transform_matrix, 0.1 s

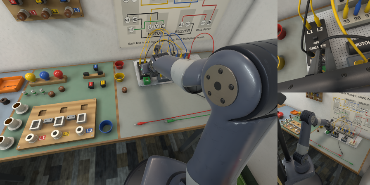R 533 310 60, 55 34 -76, 53 -85 0, 10. Base. Head 20 52. Camera 12 180 545, 58 21 -79, 34 -94 0
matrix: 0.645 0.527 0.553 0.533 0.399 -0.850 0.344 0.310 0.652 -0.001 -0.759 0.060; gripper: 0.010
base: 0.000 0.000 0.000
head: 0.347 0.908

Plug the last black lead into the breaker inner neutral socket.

matrix: 0.651 0.527 0.547 0.533 0.402 -0.850 0.341 0.310 0.644 -0.002 -0.765 0.061; gripper: 0.025
